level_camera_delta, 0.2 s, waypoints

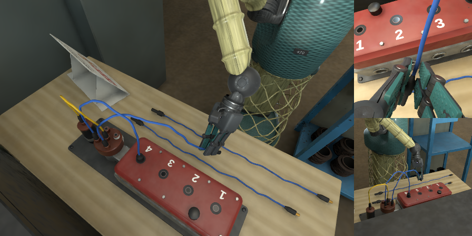R 110 556 283, -35 81 -47, -48 28 83, 15. Camera 1566, 1 81 59, 100 -1 0

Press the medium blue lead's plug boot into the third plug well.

R473476500490487520494
